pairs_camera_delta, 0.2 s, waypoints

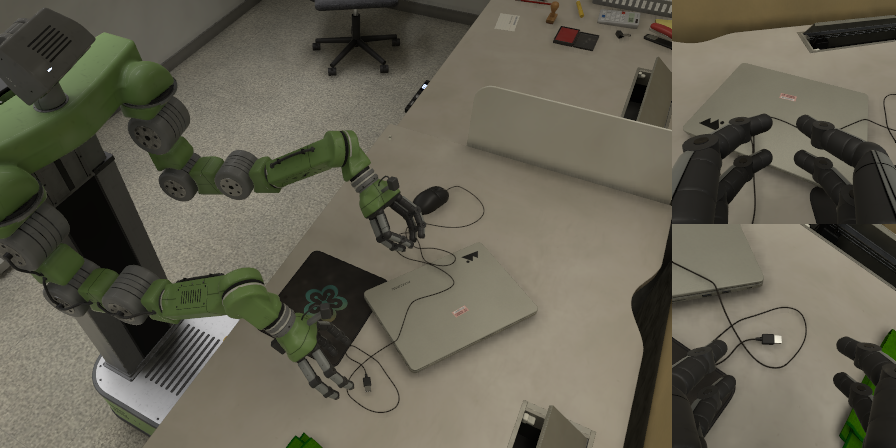R 7 278 1090, 68 62 40, 3 52 -85, 97, tips 18 -58 147, 18 55 147, -18 55 147, -18 -55 147. L 163 34 1230, 61 79 2, -70 55 -45, 20, tips 18 18 146, 18 -18 147, -18 -18 147, -18 18 147. Camera 1075, -5 -67 -74

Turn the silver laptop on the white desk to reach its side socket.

R: position x=+0 y=+0 z=+0 rotation rx=+0.0 ry=+0.2 rz=+0.1 grip=+4 thumb thumb_x=+0 thumb_y=+0 thumb_z=-1 index index_x=+0 index_y=+3 index_z=+0 middle middle_x=+0 middle_y=+3 middle_z=+0 ring ring_x=+0 ring_y=-3 ring_z=+0 | L: position x=+0 y=-1 z=+1 rotation rx=+0.1 ry=+0.0 rz=+0.3 grip=+1 thumb thumb_x=+0 thumb_y=+0 thumb_z=+0 index index_x=+0 index_y=+0 index_z=+0 middle middle_x=+0 middle_y=+0 middle_z=+0 ring ring_x=+0 ring_y=+0 ring_z=-1
